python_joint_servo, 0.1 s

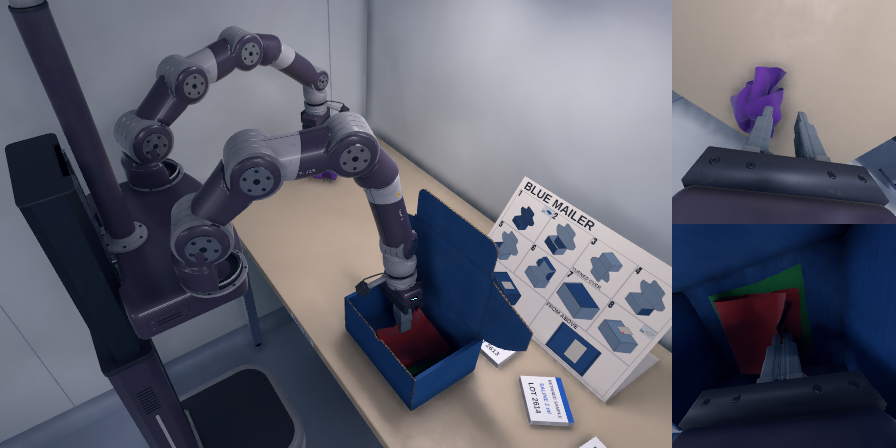R joints 19 42 32 91 -43 17 27, 412 -353 42, -2 -20 -98, 7 98 -20, 2. L joints 11 52 17 62 0 50 111, 564 287 134, -2 0 -100, -84 -54 1, 32. Torso joints 811. Base. Camera -64 -870 951, 38 65 -66, 85 -53 -3
right.servo_j([0.323, 0.735, 0.552, 1.587, -0.747, 0.298, 0.468])
right.gripper.move(0.002)
left.servo_j([0.195, 0.908, 0.291, 1.077, 0.001, 0.879, 1.944])
left.gripper.move(0.032)
torso.move(0.811)
base.move(0.000, 0.000, 0.000)

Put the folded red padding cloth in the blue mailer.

right.servo_j([0.323, 0.734, 0.560, 1.583, -0.756, 0.294, 0.477])
right.gripper.move(0.000)
